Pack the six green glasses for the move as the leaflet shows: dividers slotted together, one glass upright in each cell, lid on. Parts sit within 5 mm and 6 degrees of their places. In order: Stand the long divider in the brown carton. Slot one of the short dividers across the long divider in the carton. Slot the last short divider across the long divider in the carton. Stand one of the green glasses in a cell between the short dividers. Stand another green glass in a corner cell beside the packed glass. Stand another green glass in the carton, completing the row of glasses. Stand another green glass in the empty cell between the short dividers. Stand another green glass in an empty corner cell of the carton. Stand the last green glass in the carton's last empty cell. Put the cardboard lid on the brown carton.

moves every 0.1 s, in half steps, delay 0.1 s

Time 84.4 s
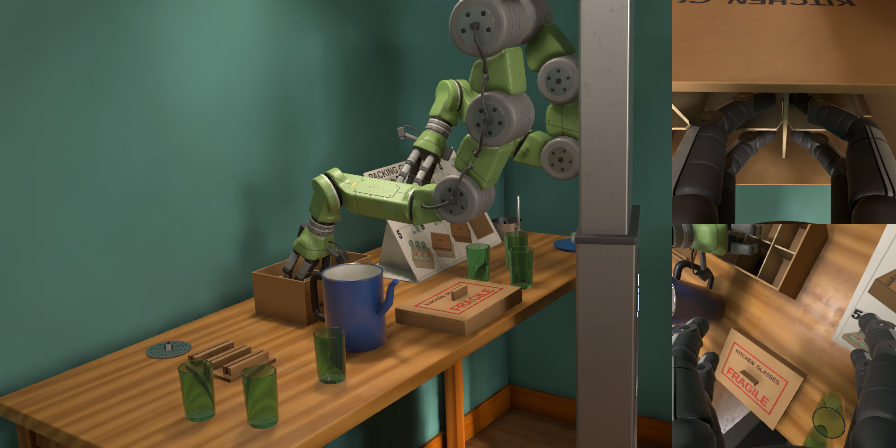C513 R535604749452583471514539591126t518426647i518574647m482574647r482426647e623586728 L469648718467590528435499424014t518515647i518485647m482485646r482515646e555590658

hold
hold
hold
hold
hold
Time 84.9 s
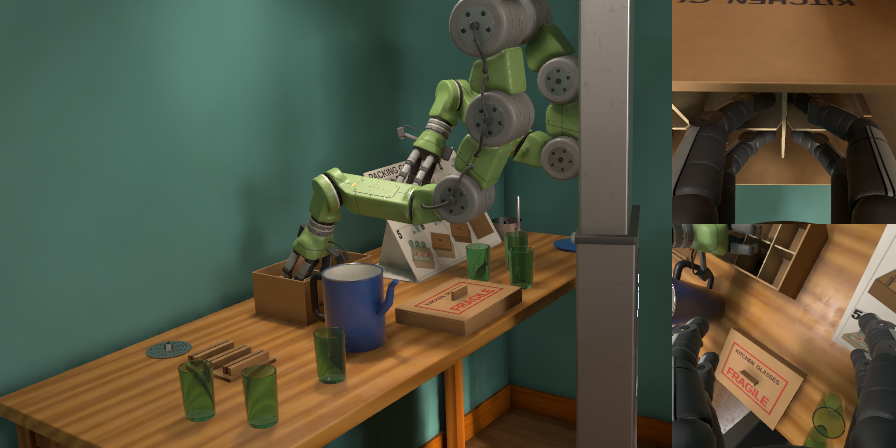C513 R535604749452583471514539591126t518426647i518574647m482574647r482426647e623586728 L469648718467590528435499424015t518515647i518485647m482485646r482515646e555590658

hold
hold
hold
hold
hold
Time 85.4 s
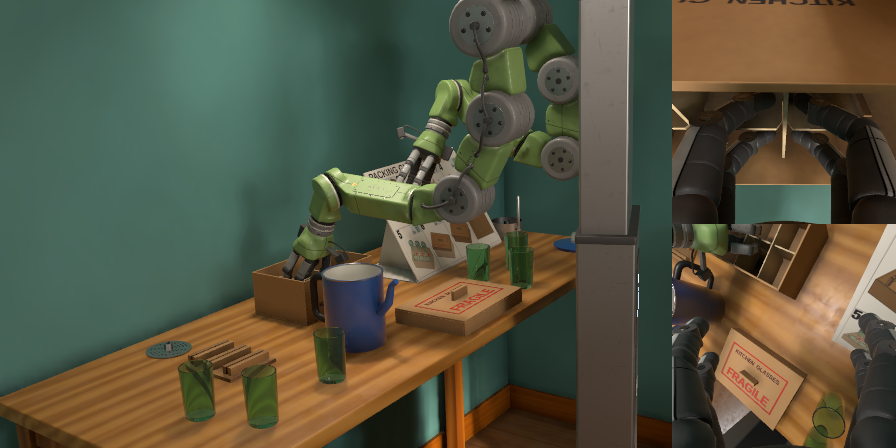C513 R535604749452583471514539591126t518426647i518574647m482574647r482426647e623586728 L469648718467590528435499424015t518515647i518485647m482485646r482515646e555590658

L502496500m500499500
L502482500t500506500i500494500m500494500r500506500
L502462498t500512500i500488500m500488500r500512500
L499436494t500516500i500484500m500484500r500516500
L497418484500496498500t500517500i500482500m500482500r500518500
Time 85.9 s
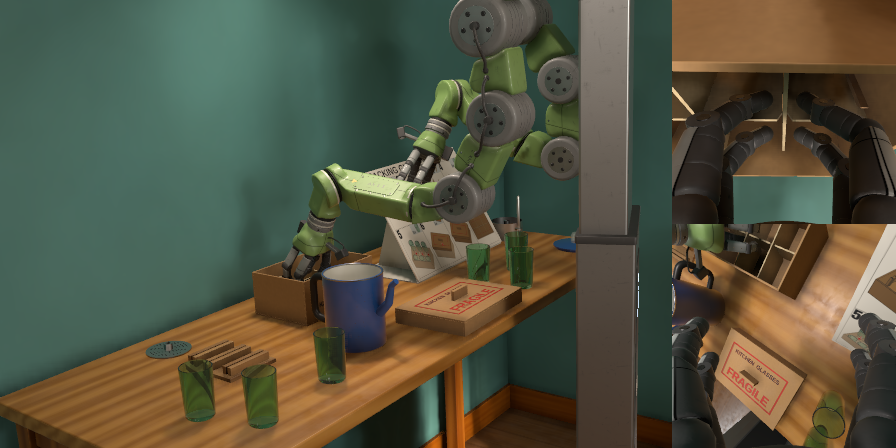C513 R535604749452583471514539591126t518426647i518574647m482574647r482426647e623586728 L469644718467590528435499424025t518521647i518480647m482480646r482520646e555589658

L487406458499488496500t500518500i500481500m500481500r500519500
L479406427499480496500t500517500i500482500m500482500r500518500
L471422400499474496500e492492489
L466444384497470495500i500493499e489494488
L462462375497468495500e485494487
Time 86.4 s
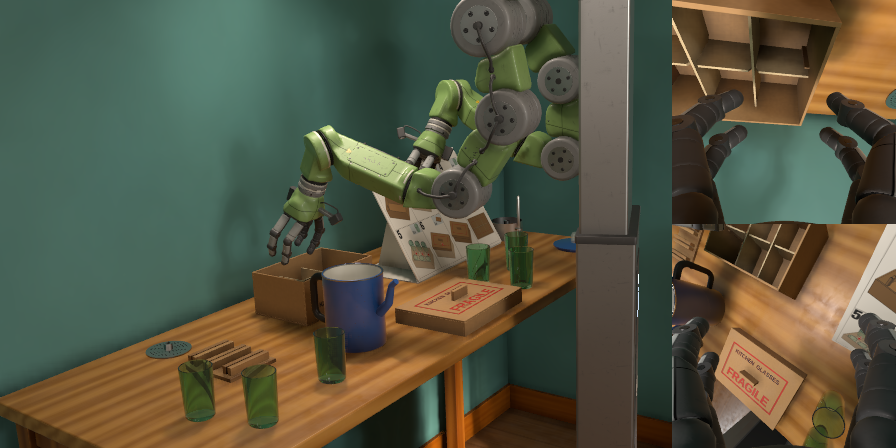C513 R535604749452583471514539591126t518426647i518574647m482574647r482426647e623586728 L465623705465591524444500417076t518546647i518454647m482454647r482546647e553587657

L462472373497464496500e483494487
L462482371495462497500e483496485
L462488371495460497500e479496486
L461494369496458499500
L463500369496458501500
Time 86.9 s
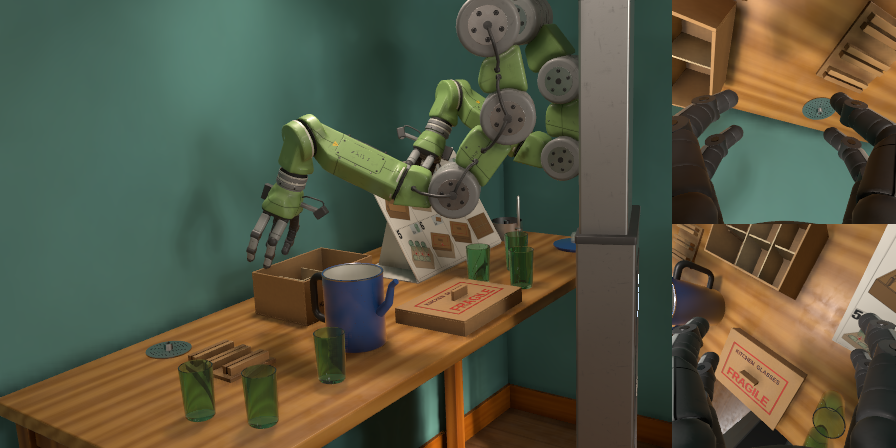C513 R535604748452583471514539591126t518426647i518574647m482574647r482426647e623586728 L455616673464592511472500404080t518548647i518452646m482452647r482548647e549585653

L463500369496458503500
L463502371496458503500
L462502371497458505500
L461504369497458505500
L463506369497460507500
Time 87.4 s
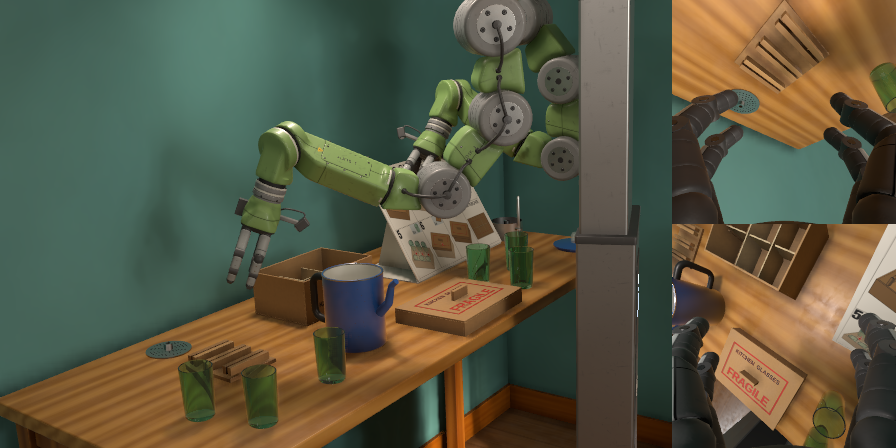C513 R535604748452583471514539591126t518426647i518574647m482574647r482426647e623586728 L445616639461592496508499400081t518548647i518452646m482452647r482548647e542584648

L463506371498464509500
L463510371498466509500
L464512373498468509500
L465518380497474507500
L470522392497478507500
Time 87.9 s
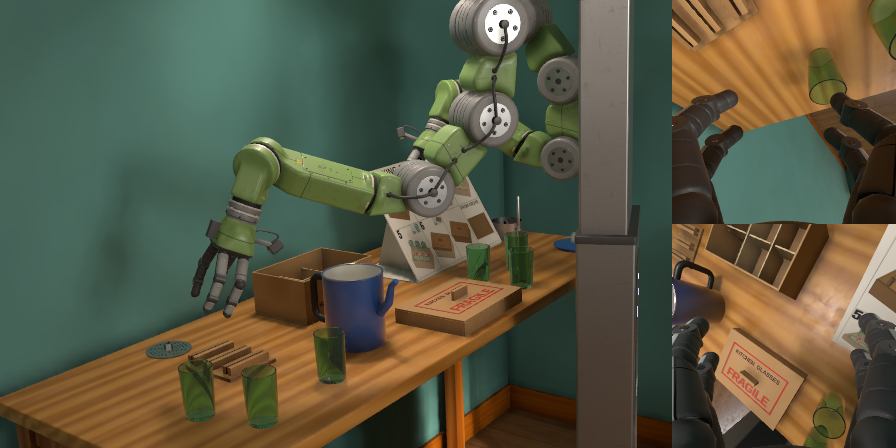C513 R535604748452583471514539591126t518426647i518574647m482574647r482426647e623586728 L435619606460590483538499408081t518548647i518452646m482452647r482548647e532580639

L478526421499484506500
L488526451499490504500
L496516478
hold
hold
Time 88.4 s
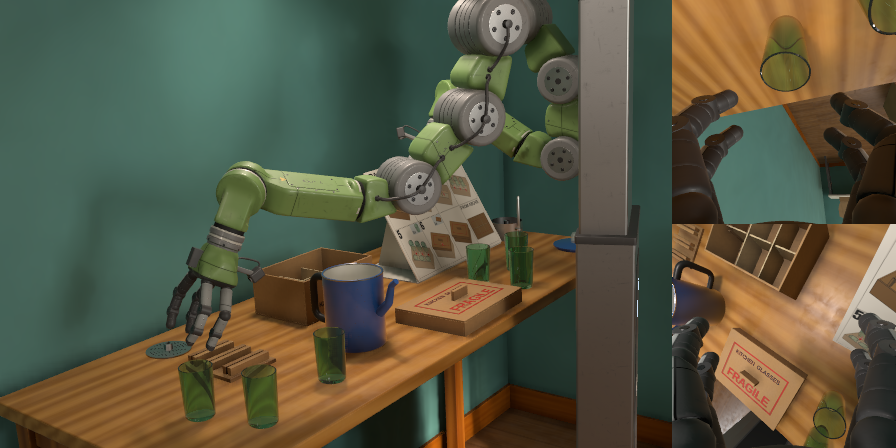C513 R535604748452583472514539591126t518426647i518574647m482574647r482426647e623586728 L429625588459589478549501413081t518548647i518452646m482452647r482548647e526577632

hold
hold
hold
hold
L503498504
hold
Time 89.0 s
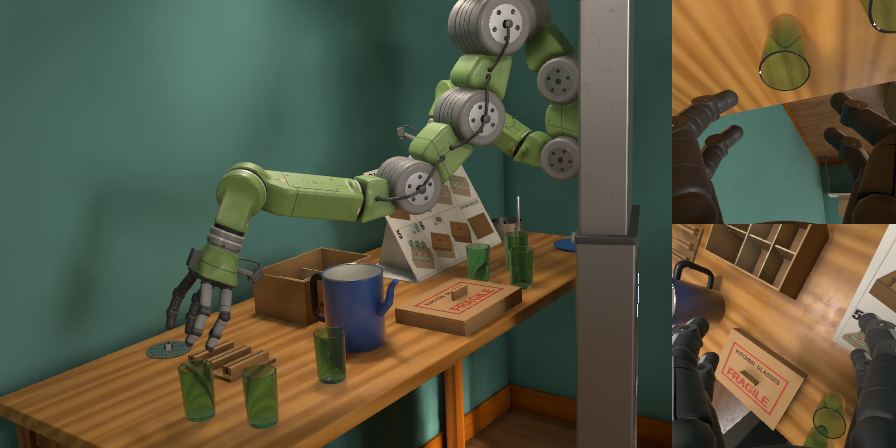C513 R535604748452583472514539591126t518426647i518574647m482574647r482426647e623586728 L429625588459588477549500413081t518548647i518452646m482452647r482548647e526577632

hold
hold
L500514498t500497500i500503500m500503500r500497500
L497532496t500495500i500505500m500505500r500495500
L495548495t500495500i500505500r500495500
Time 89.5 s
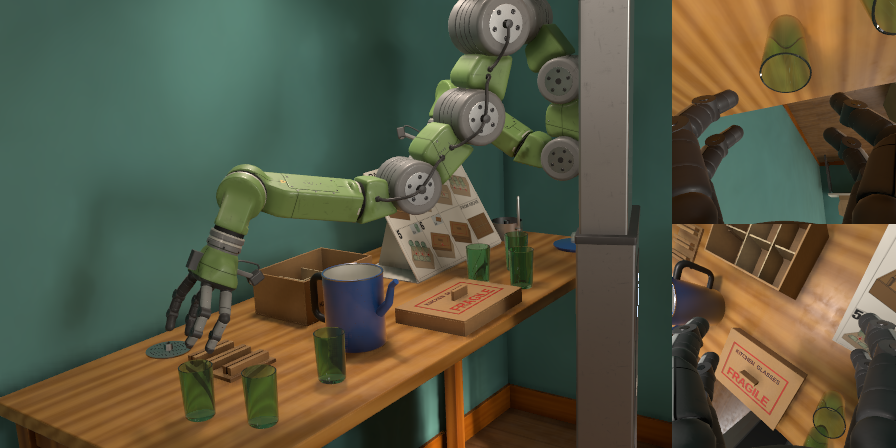C513 R535604748452583471514539591126t518426647i518574647m482574647r482426647e623586728 L429627588459588477549500413078t518547647i518453646m482453647r482547647e526578632

L493548493i500504500m500504500r500496500
L495542495t500498500i500506500m500506500r500494500
L497528496i500502500m500501500r500499500
L502512500t500496500i500506500m500506500r500494500
Lt500499500i500499500m500499500r500501500
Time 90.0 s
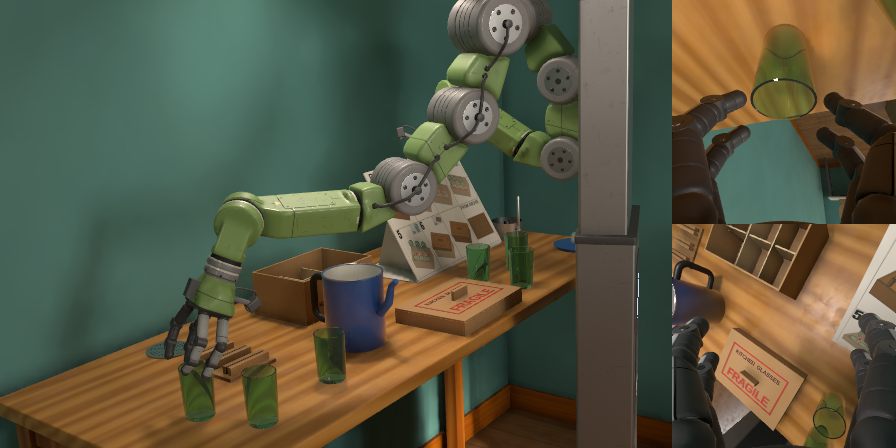C513 R535604748452583472514539591126t518426647i518574647m482574647r482426647e623586728 L427638587459588477549500413067t518542647i518459646m482459647r482541647e524577631

L502496502
Lt500502500m500497500r500503500
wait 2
Lt500494500i500506500m500506500r500494500
Lt500489500i500511500m500511500r500489500
Lt500496500i500507500m500507500r500493500
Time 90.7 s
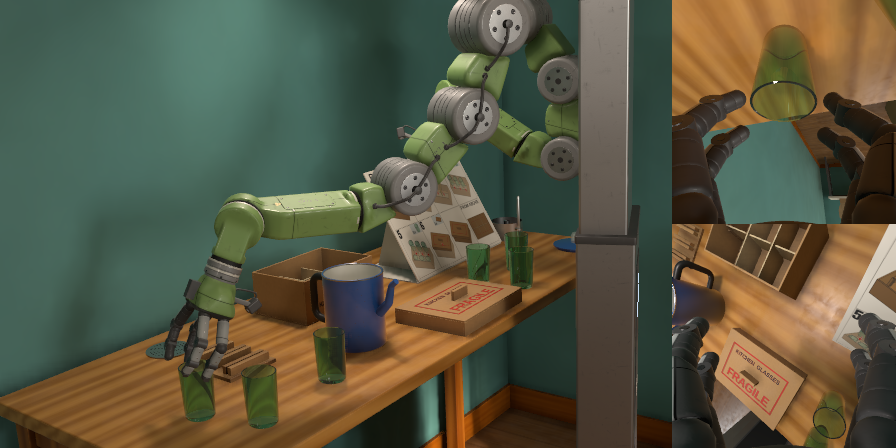C513 R535604748452583472514539591126t518426647i518574647m482574647r482426647e623586728 L427638587459588477549500413066t518541647i518459646m482459647r482541647e524578631

Lt500499500i500501500m500501500r500499500
Lt500500499i500499500m500503500r500497500
Lt500493499i500508499m500508499r500492499
Lt500487498i500517497m500517497r500483497
Lt500483496i500524494m500522494r500478494
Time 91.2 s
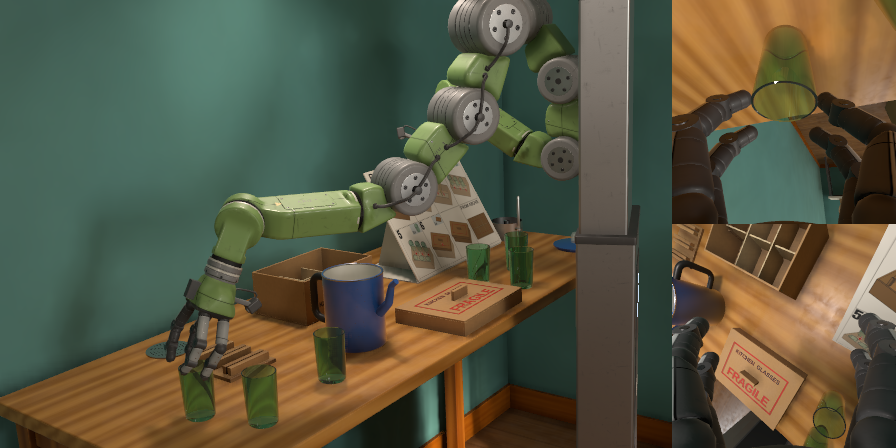C513 R535604748452583472514539591126t518426647i518574647m482574647r482426647e623586728 L427638587459588477549500413055t518535646i518464647m482468647r482532647e524578631

hold
Lt500484496m500509497r500491497
Lt500488498i500518497m500497502r500503502
Lt500491499i500514498m500492504r500509504
Lt500493499i500511498m500489503r500511503
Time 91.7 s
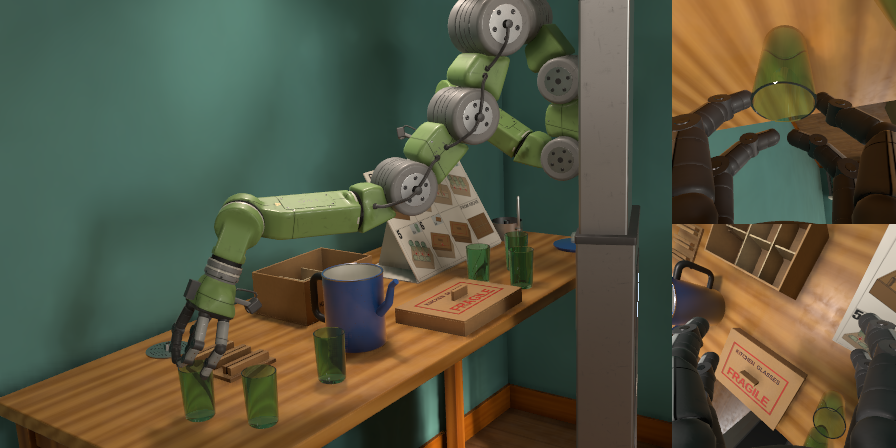C513 R535604748452583472514539591126t518426647i518574647m482574647r482426647e623586728 L427638587459588477549500413051t518533646i518466646m482488642r482512642e524578631

Lt500494499i500509499m500491502r500509502
L502496502t500493499i500510499m500495501r500505501
L502482502t500488498i500517497m500504499r500495499
L503462504t500483496i500525494m500514496r500486496
L504436511t500482495i500527493m500515495r500485495
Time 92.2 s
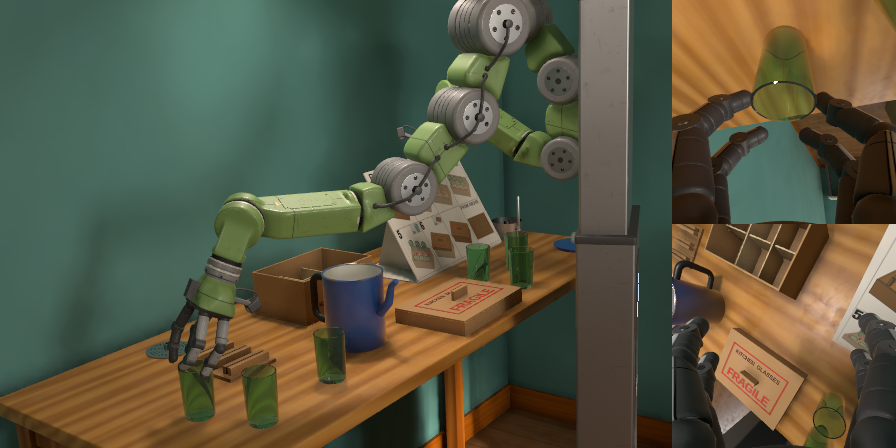C513 R535604748452583472514539591126t518426647i518574647m482574647r482426647e623586728 L427637587459588477549500413052t518533647i518465647m482478645r482522645e524578631

L508420527t500481495i500528492m500511496r500489496
L511410555r500495498
L515414583500502500500m500501500r500499500
L519428604500510500500e520510537
L522444616500520500500e524514538
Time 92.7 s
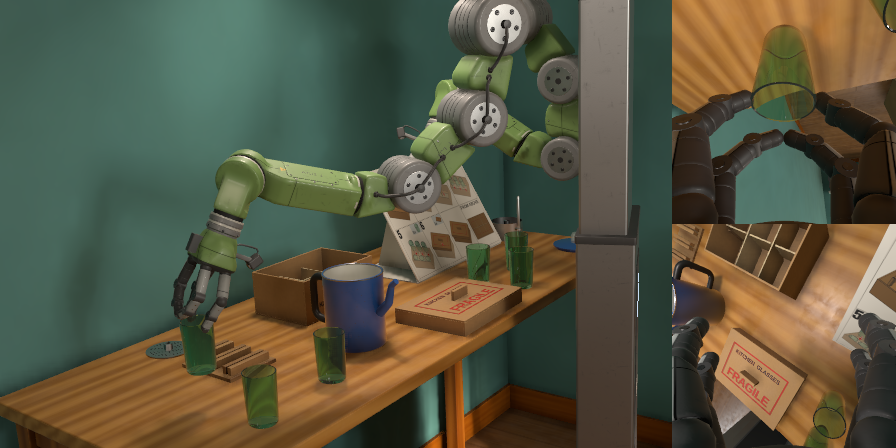C513 R535604748452583472514539591126t518426647i518574647m482574647r482426647e623586728 L429618597458588477549500413051t518532647i518466647m482492640r482508640e527578636

L523460624500528498500e528514537
L524470626500532498500e530510535
L528478625502536498500e531510532
L530482627502540500500e530510529
L536484625502544500500e532512526
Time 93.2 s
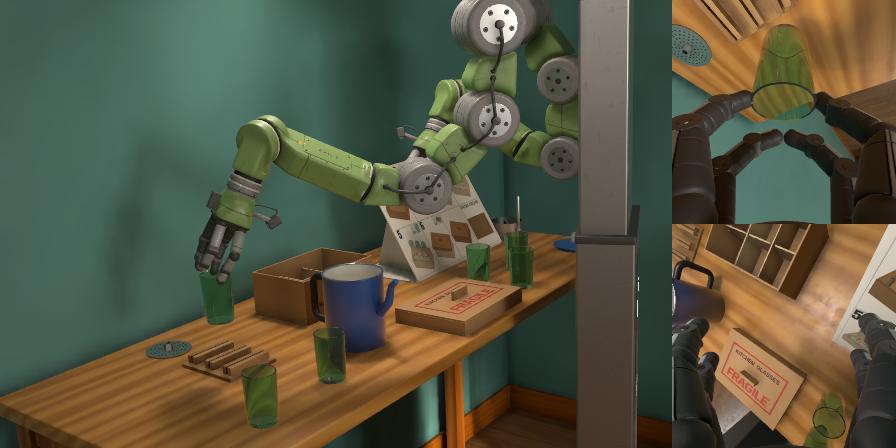C513 R535604748452583472514539591126t518426647i518574647m482574647r482426647e623586728 L434608628454588487527499404051t518532647i518466647m482492641r482508641e534581645

L540486625502546500500
L544488624502546500500
L547490623502546500500
L553492620500546498500
L556494617500548498500
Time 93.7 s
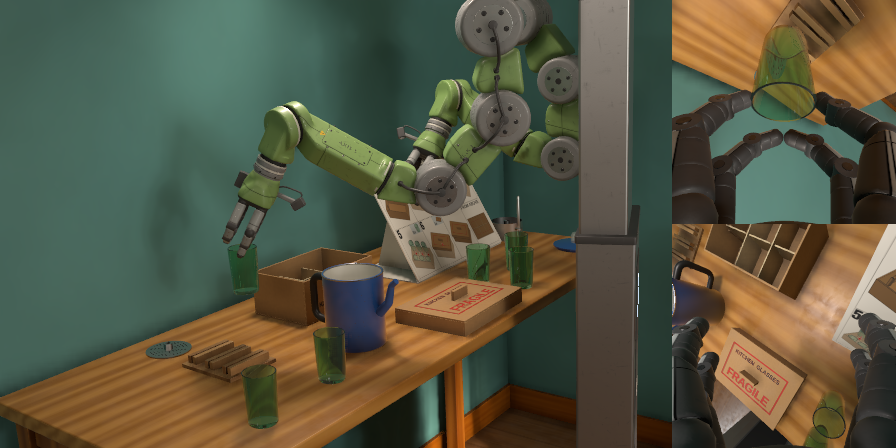C513 R535604748452583472514539591126t518426647i518574647m482574647r482426647e623586728 L444605659453588505489500401051t518532647i518466647m482492641r482508641e543583651

L562498614502546500500
L568500613502544500500
L572500612502540500500
L573502610502538498500
L575506607502534498500
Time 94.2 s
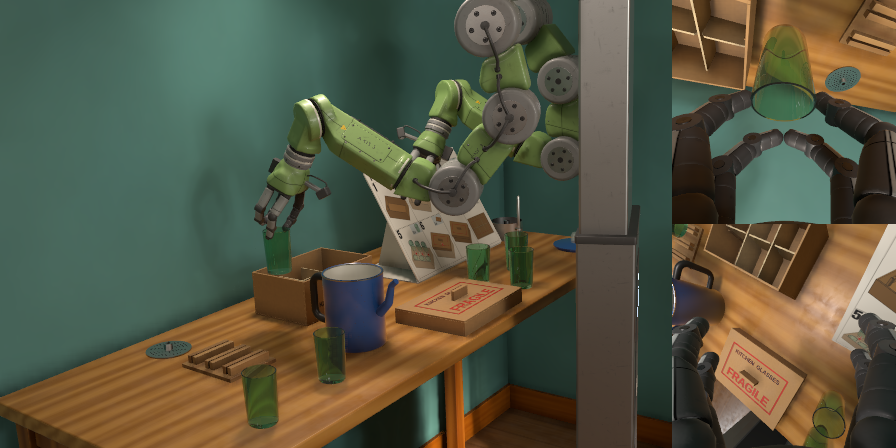C513 R535604748452583471514539591126t518426647i518574647m482574647r482426647e623586728 L460605689458588522453499412051t518532647i518466647m482492641r482508641e552584655

L574508605502528500500
L571508600502518500500
Re500498500 L565512589500510500500e512510510
L548514568
L531516543
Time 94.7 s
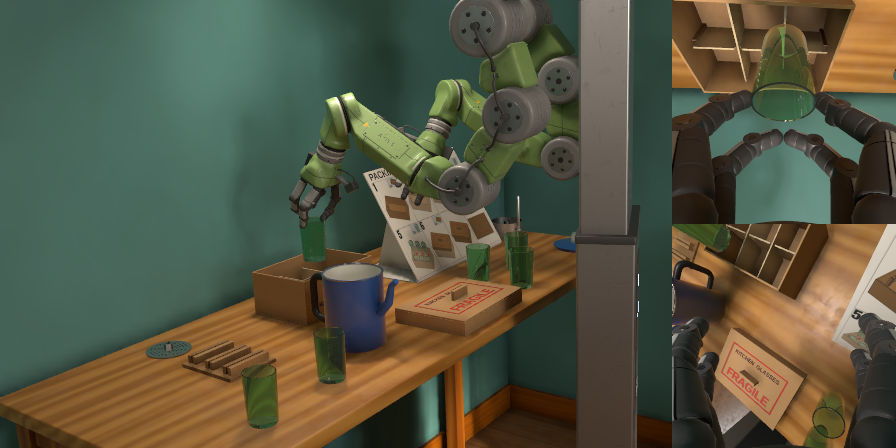C513 R535604749452583471514539591126t518426647i518574647m482574647r482426647e623586728 L477607715463588529436499423051t518532647i518466647m482492641r482508641e557586657

L516510519502502498500
hold
L502498500
hold
hold
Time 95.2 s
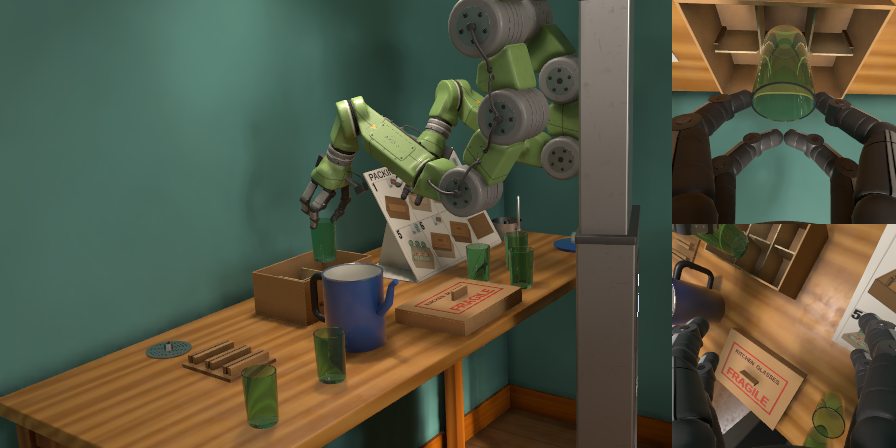C513 R535604749452583471514539591126t518426647i518574647m482574647r482426647e623586728 L481609721464588530435500424051t518532647i518466647m482492641r482508641e558586657

hold
L502516500
L502536498502500502500
L502556498
L502566498502500502500
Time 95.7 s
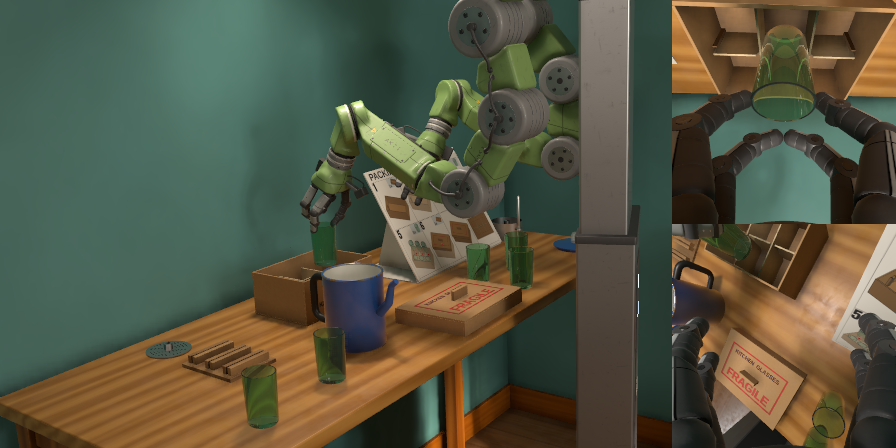C513 R535604749452583471514539591126t518426647i518574647m482574647r482426647e623586728 L481613721464588531435500424051t518532647i518466647m482492641r482508641e559587657

L504570497
L504570497
L502564500
L502558500
L502540500
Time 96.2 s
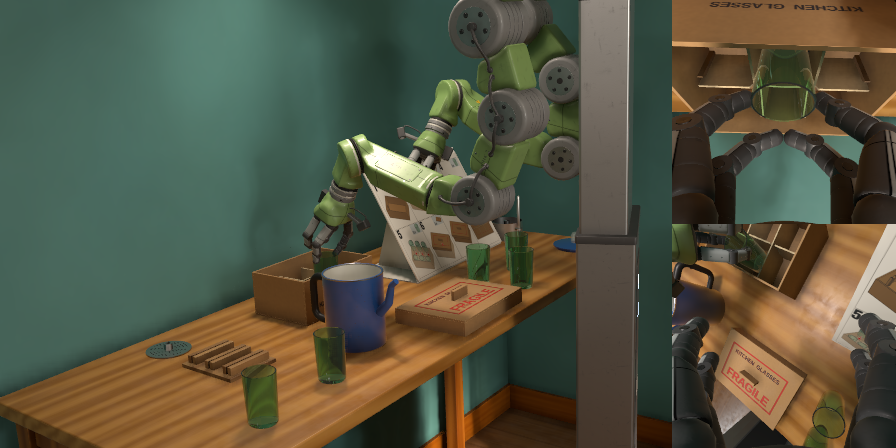C513 R535604749452583471514539591126t518426647i518574647m482574647r482426647e623586728 L481630721464588531435501424051t518532647i518466647m482492641r482508641e563590653

L502524498
L502510498
hold
hold
L502500500t500504500i500501500
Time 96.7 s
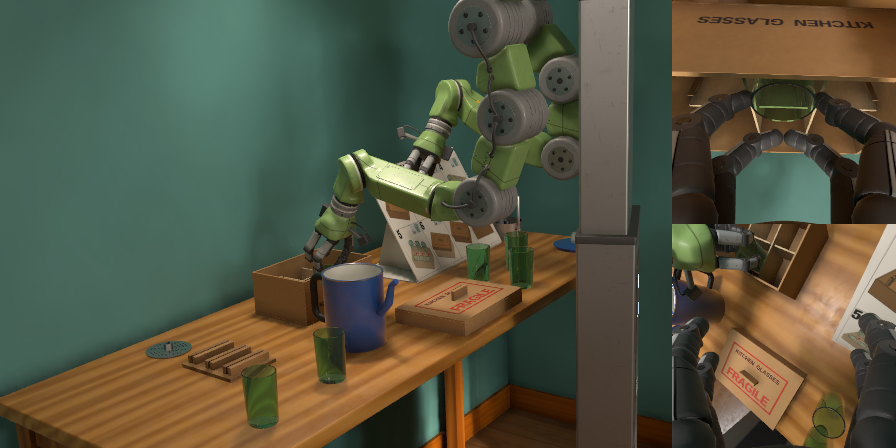C513 R535604749452583471514539591126t518426647i518574647m482574647r482426647e623586728 L481637721463588532435500424051t518532647i518466647m482492641r482508641e564591653

Lt500511500i500492500
Lt500512500
Li500491500
Lt500499500i500497500
Lt500495500i500501500
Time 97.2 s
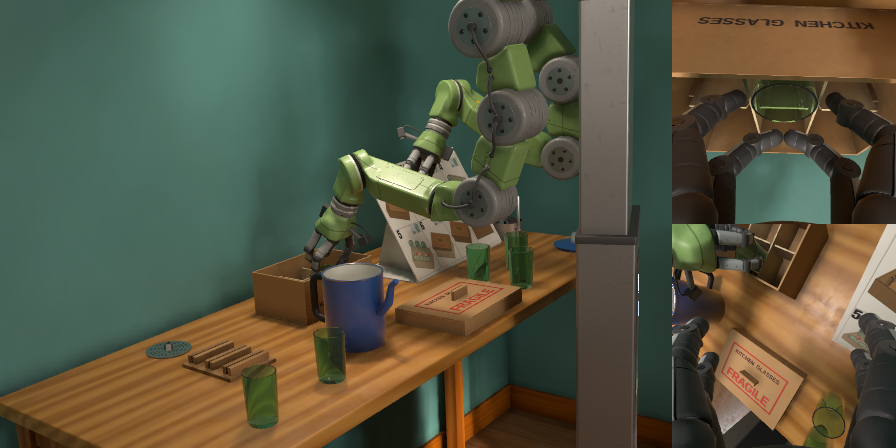C513 R535604749452583471514539591126t518426647i518574647m482574647r482426647e623586728 L481637721464588532435500424071t518544647i518458647m482492641r482508641e564591653

Lt500494500i500503500
hold
hold
hold
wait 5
L502484498
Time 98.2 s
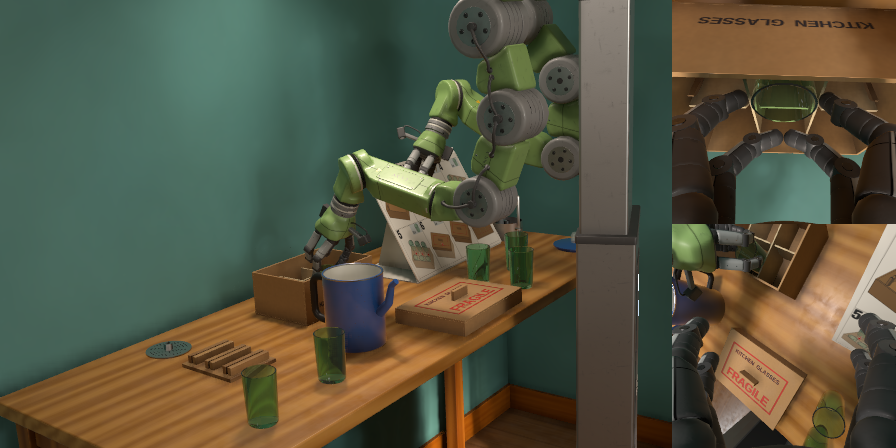C513 R535604749452583471514539591126t518426647i518574647m482574647r482426647e623586728 L481637721464588532435500424062t518538647i518460647m482492641r482508641e564591653

L499468496
L490454482
L478452464
L460460435
L443474410500496498500
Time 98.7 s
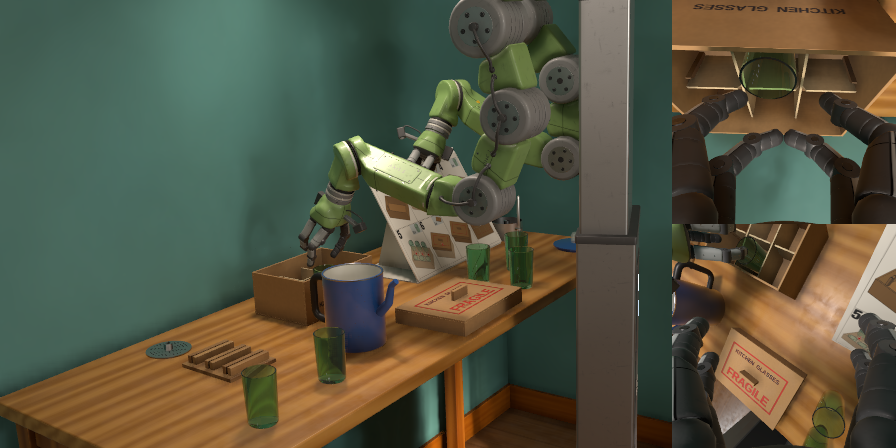C513 R535604749452583471514539591126t518426647i518574647m482574647r482426647e623586728 L478628716464587532435501424062t518538647i518460647m482492641r482508641e563590653

L434484395499486494500
L433490393498476492500
L433494391496468491500
L435498391496462491500
L441498390494456491500
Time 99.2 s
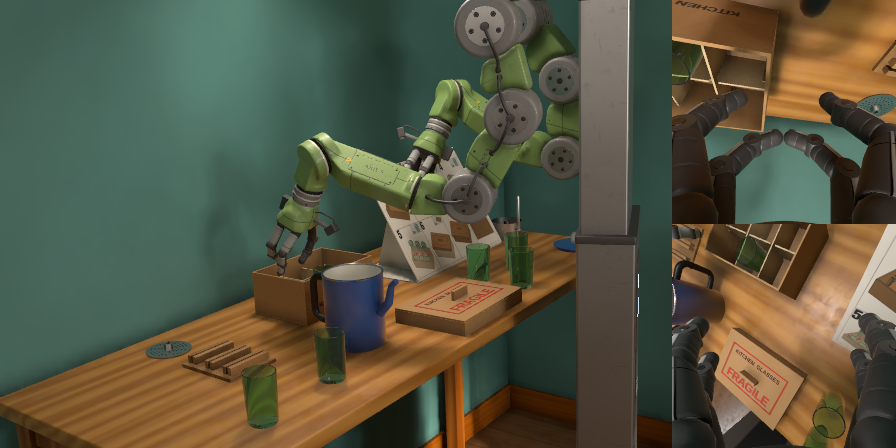C513 R535604748452583471514539591126t518426647i518574647m482574647r482426647e623586728 L461625689464590525450504414062t518538647i518460647m482492641r482508641e557588653

L446496386494452491500
L456496382494448493500
L463496379495446495500
L471498379493444495500
L479496376493444497500
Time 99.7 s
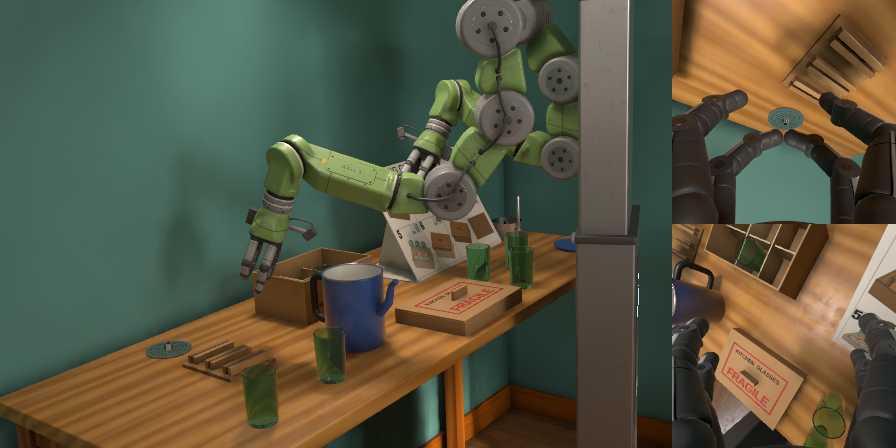C513 R535604748452583471514539591126t518426647i518574647m482574647r482426647e623586728 L449625658464593506491503400062t518538647i518460647m482492641r482508641e547586651

L489498376494444501500
L497496376493444504500
L505498376493446506500
Re500498500 L513498375493448507500e500508482
L522498375494452509500
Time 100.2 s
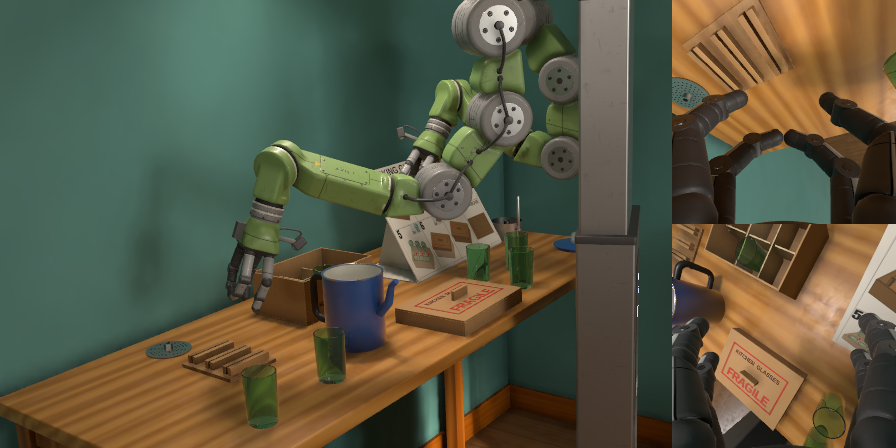C513 R535604748452583471514539591126t518426647i518574647m482574647r482426647e623586728 L447624625465593485538499407062t518538647i518460647m482492641r482508641e543584647

L526496376494456509500
L530498378494460509500
L531498379494466509500
L530500388495476507500
L526500399497486505500
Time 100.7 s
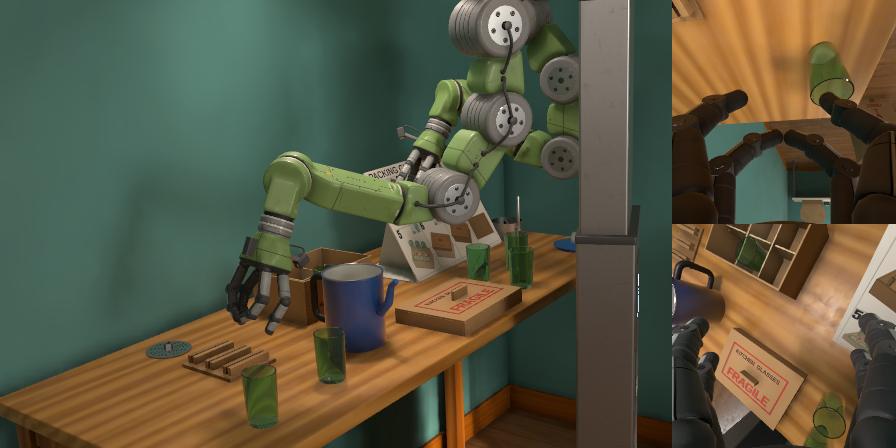C513 R535604748452583471514539591126t518426647i518574647m482574647r482426647e623586728 L453624593466589470567500426062t518538647i518460647m482492641r482508641e544586641

L521502422
L514502448
L509502476
hold
hold
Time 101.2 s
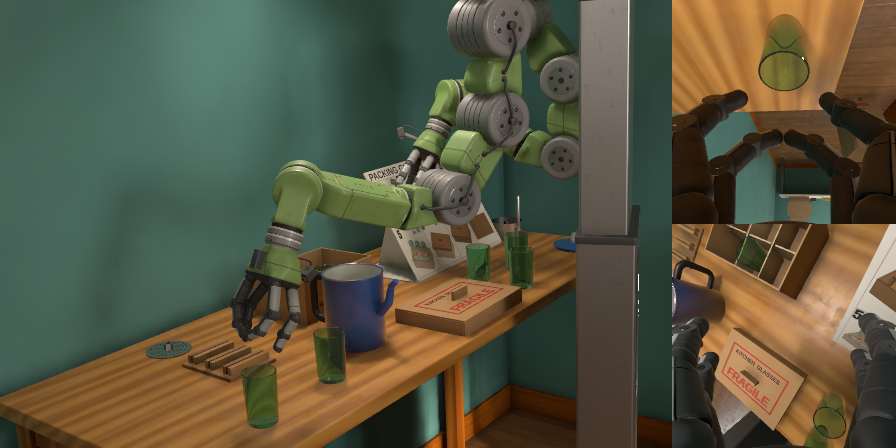C513 R535604748452583472514539591126t518426647i518574647m482574647r482426647e623586728 L457625578467589468570500429062t518538647i518460647m482492641r482508641e544585636

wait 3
L502498502
hold
hold
L500514500i500502500m500470506r500529506
L496532499t500504500i500498500m500466506r500534506
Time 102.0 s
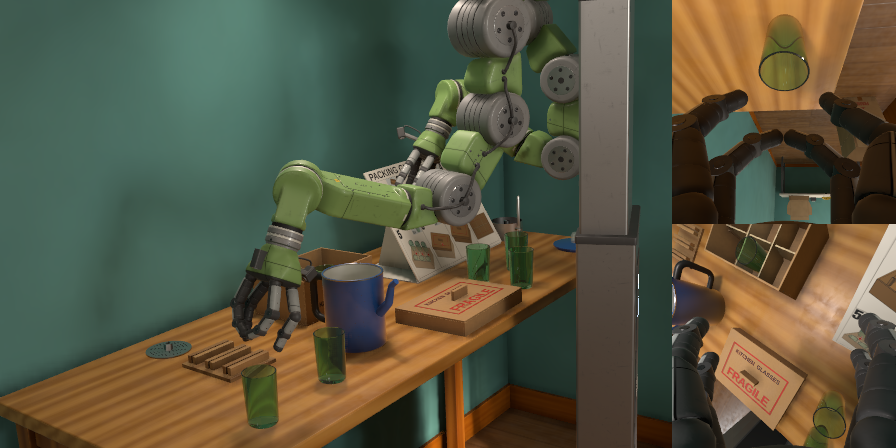C513 R535604748452583472514539591126t518426647i518574647m482574647r482426647e623586728 L457625578467588467570500429062t518538647i518460647m482492641r482508641e544585636

L493548495
L493552493
L497544495
L497528496
L500514500
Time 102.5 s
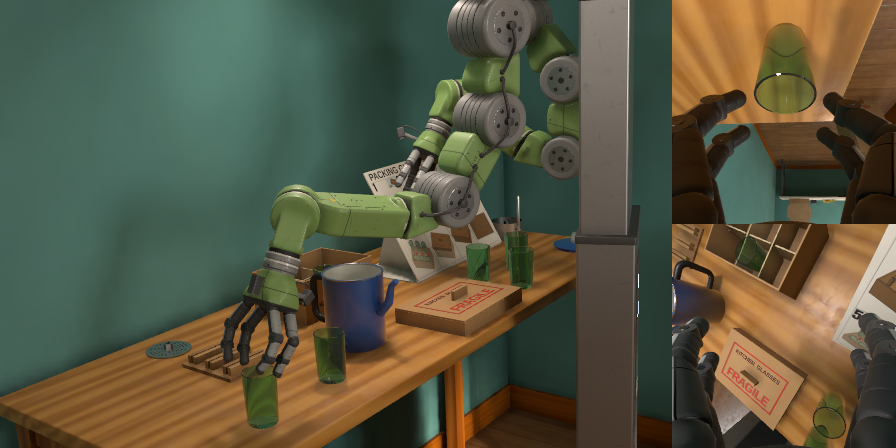C513 R535604748452583472514539591126t518426647i518574647m482574647r482426647e623586728 L455636577467588467570500429067t518542647i518459647m482459647r482541647e543586636

hold
hold
hold
Lt500497500i500503500m500503500r500497500
Lt500492500i500508500m500508500r500492500
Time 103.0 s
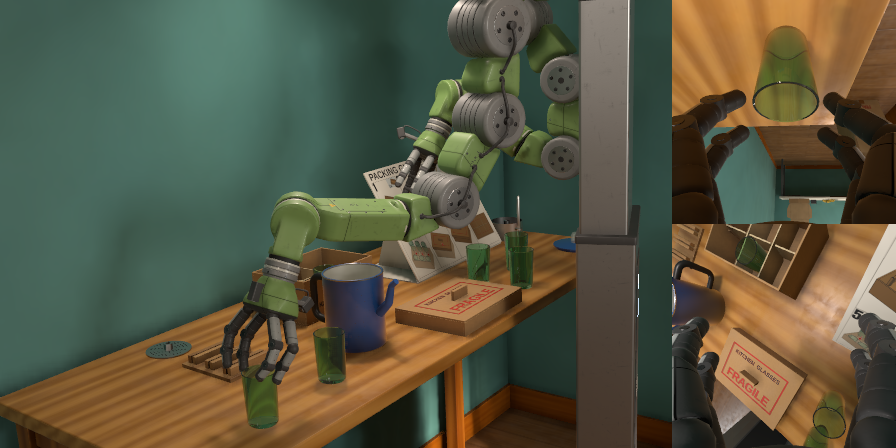C513 R535604748452583471514539591126t518426647i518574647m482574647r482426647e623586728 L455638577467588467570500429067t518542647i518459647m482458647r482542647e543586636

Lt500498500i500502500m500502500r500498500
Lt500493499i500510499m500510499r500490499
Lt500496500i500504500m500504500r500496500
Lt500495500i500505500m500505500r500495500
Li500505499m500504499r500496499
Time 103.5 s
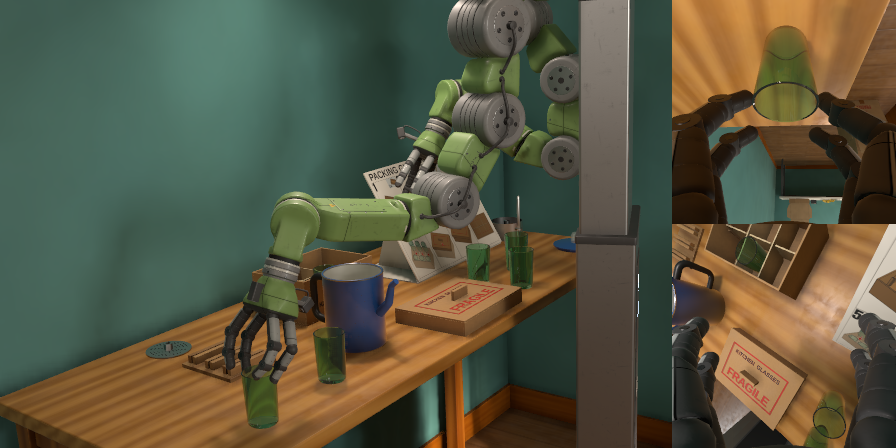C513 R535604748452583472514539591126t518426647i518574647m482574647r482426647e623586728 L455638577467588467570500429054t518535647i518465647m482467646r482533646e543586636

Lt500491498i500515497m500512497r500488497
Lt500485496i500523494m500519495r500481495
Lt500484496i500524494m500518495r500483495
Lt500482496i500526493m500514496r500487496
Lt500485497i500522495m500503500r500497500
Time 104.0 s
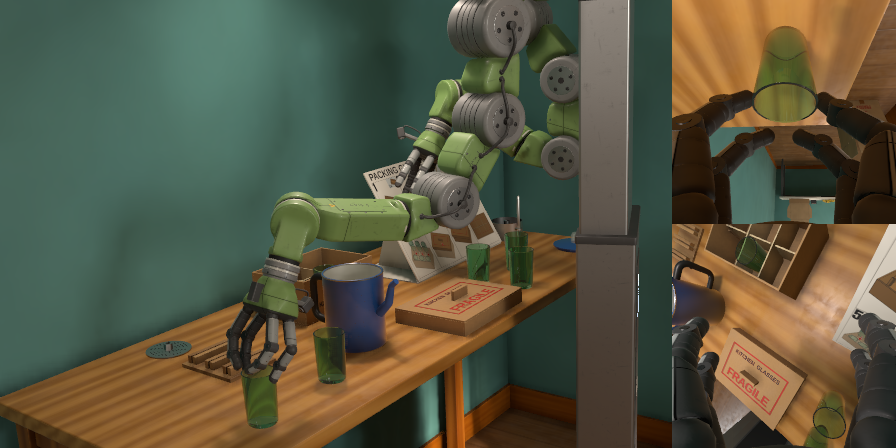C513 R535604748452583472514539591126t518426647i518574647m482574647r482426647e623586728 L455638577467588467570500429051t519534646i518467647m482486642r482514642e543586636

Lt500489498i500516497m500494503r500505503
Lt500492499i500513498m500489504r500510504
Lt500493499i500510498m500489503r500511503
L502496502i500511498r500507502
L503484504t500487498i500518496m500504499r500497499
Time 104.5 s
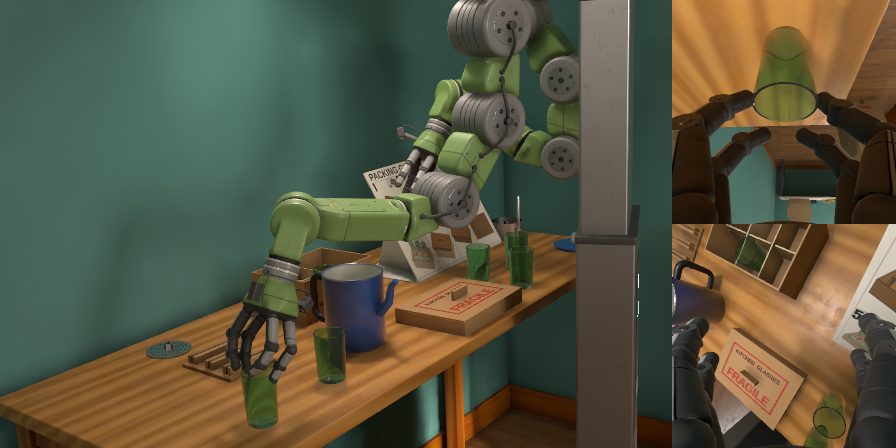C513 R535604748452583472514539591126t518426647i518574647m482574647r482426647e623586728 L455638577467588467570500429052t519534647i518466647m482479645r482521645e543586636

L502470508500498500500t500482496i500526493m500513496r500486496
L500456522500486500500m500514495r500486495
L500450539500472500500i500527493m500509497
L497442556500456500500m500503499r500497499
L494438562500444500500
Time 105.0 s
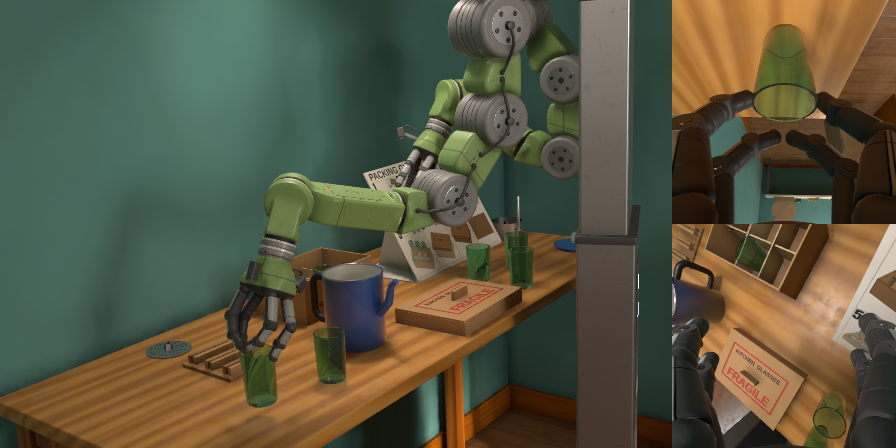C513 R535604748452583472514539591126t518426647i518574647m482574647r482426647e623586728 L455629582471588463579500439051t519533647i518467647m482491641r482509640e542585637

L492438563500440500500
L494442558500444500500
L496452550500460500500
L499464537500474500500
L502480520
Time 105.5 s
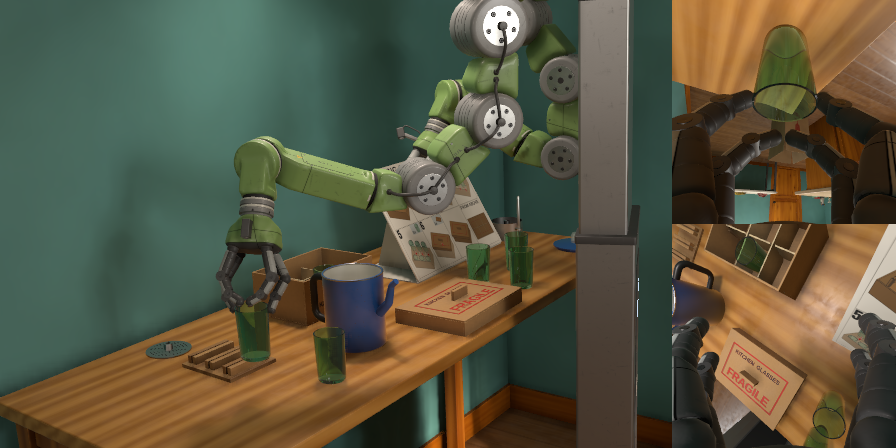C513 R535604748452583472514539591126t518426647i518574647m482574647r482426647e623586728 L453616596489588454597501478050t519533647i518467647m482491641r482509641e534580642

hold
L502496502
hold
L502498500500498500500
hold
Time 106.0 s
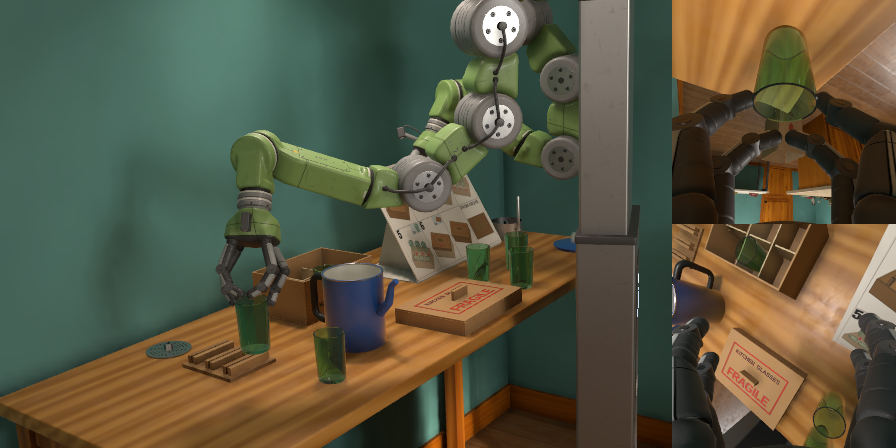C513 R535604748452583472514539591126t518426647i518574647m482574647r482426647e623586728 L454614597491588454598500481050t519533647i518467647m482491641r482509641e532579642

hold
L502496502
hold
hold
hold
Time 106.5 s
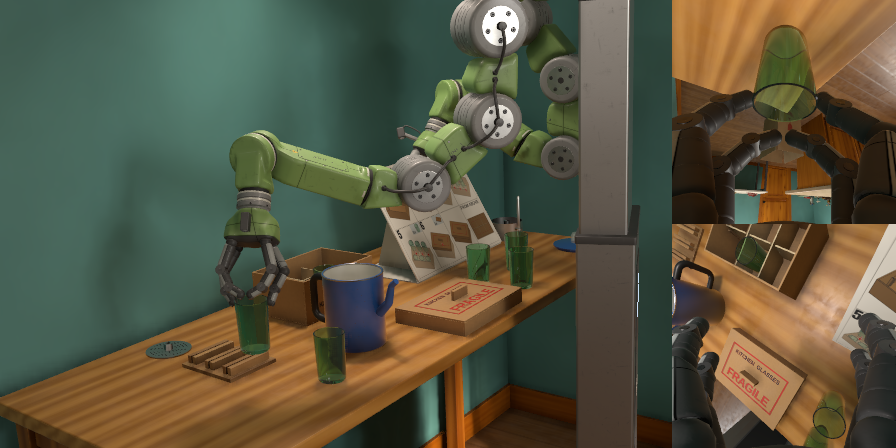C513 R535604748452583472514539591126t518426647i518574647m482574647r482426647e623586728 L453614597491588454598500482050t519533647i518467647m482491641r482509641e532579642

B499501499
B497502493
B494504482
B490506468
B485509455
B481512445
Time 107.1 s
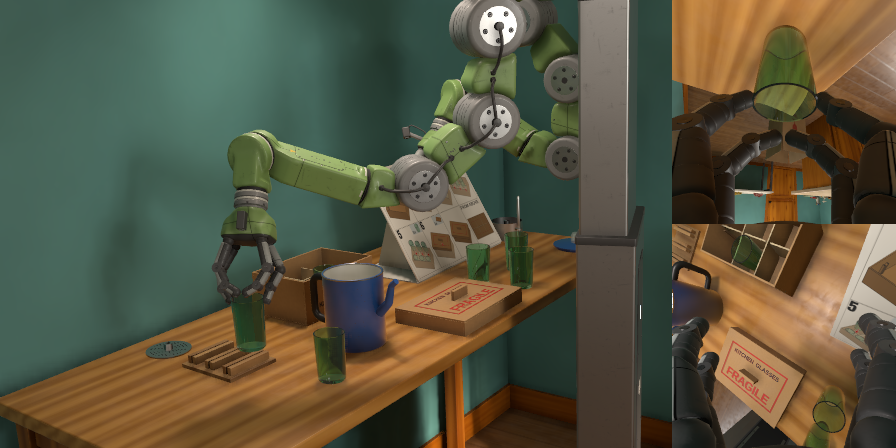C513 R539604750451583474518539590126t518426647i518574647m482574647r482426647e627586725 L451614603489588454597500477050t519533647i518467647m482491641r482509641e532579643

B478514436
B477516428
B475517422
B474518420
B474517419
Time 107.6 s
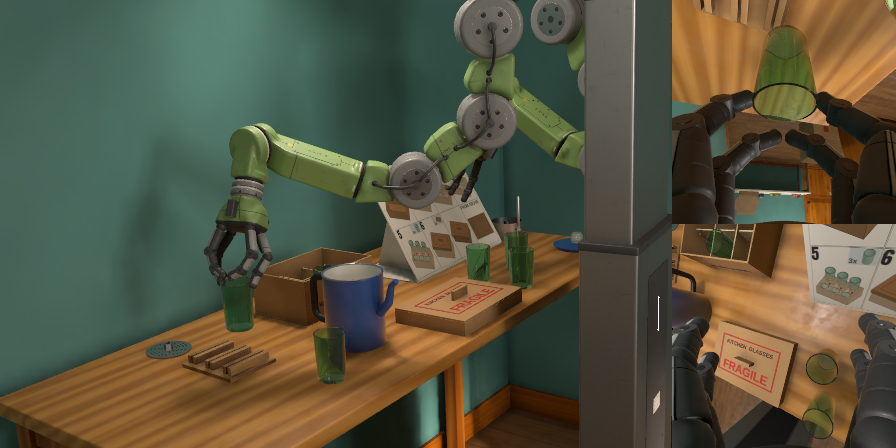C513 R563604751446583486538539584126t518426647i518574647m482574647r482426647e641586707 L442614629478588458589500455050t519533647i518467647m482491641r482509641e530579650

B474517420
B475517423
B477516429
B480514437
B482511447
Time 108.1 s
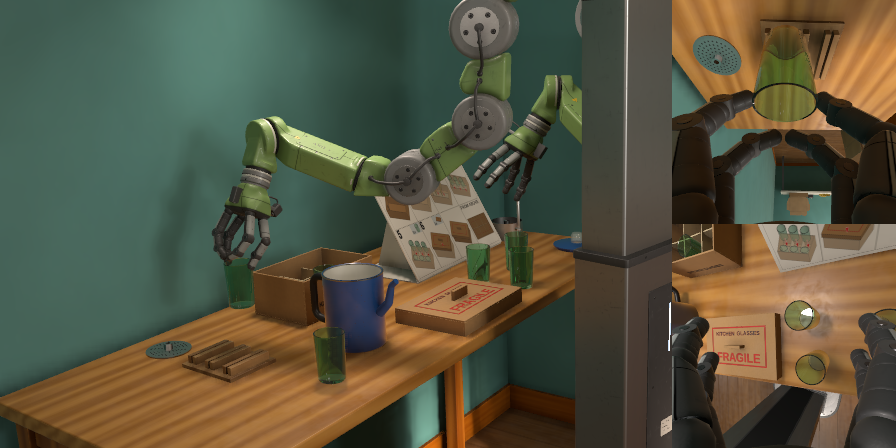C513 R589604747444583501560539570126t518426647i518574647m482574647r482426647e653586683 L440614662468588465574500432050t519533647i518467647m482491641r482509641e530579659

B486509458
B490506470
B495503483
hold
hold
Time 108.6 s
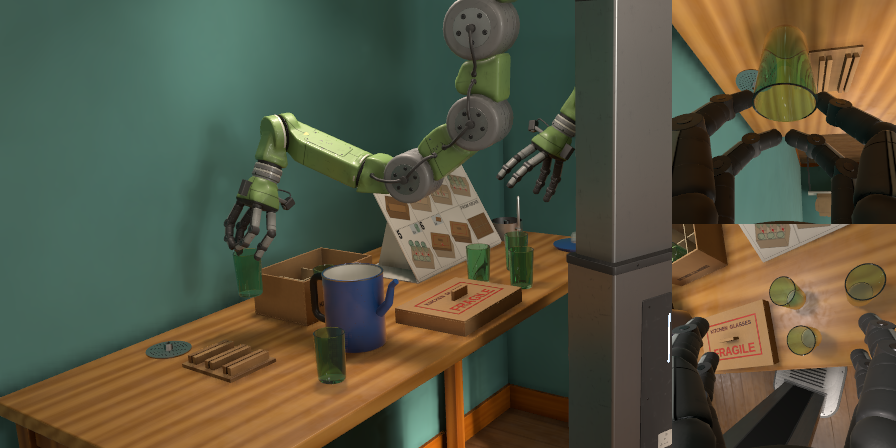C513 R602604742445583509569539561126t518426647i518574647m482574647r482426647e656586670 L443614678463588470564500423050t519533647i518467647m482491641r482509641e532579663

hold
hold
hold
hold
L506478499500492500500
